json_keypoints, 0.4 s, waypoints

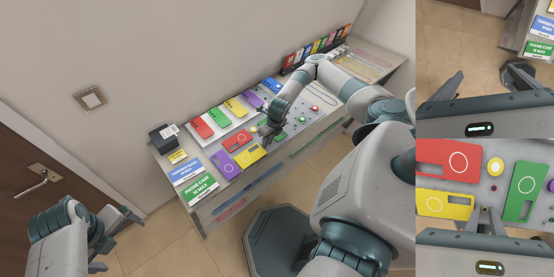R 390 -213 21, 0 0 -100, -34 -94 0, 26. L 541 482 253, 0 0 -100, 0 -100 0, 128. Base. Camera 270 375 866, 38 -43 -82, -81 -59 -6
{"right": {"points": [389.8, -213.2, 141.1, 397.3, -191.7, 21.1, 381.8, -234.6, 21.1]}, "left": {"points": [541.4, 481.8, 372.5, 541.2, 407.6, 252.7, 541.2, 555.6, 252.4]}, "base": [0.0, 0.0, 0.000]}

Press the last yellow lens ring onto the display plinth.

{"right": {"points": [392.5, -214.4, 148.9, 396.6, -201.9, 28.9, 387.7, -227.0, 29.0]}, "left": {"points": [541.5, 481.4, 372.6, 541.3, 407.3, 252.7, 541.3, 555.3, 252.6]}}
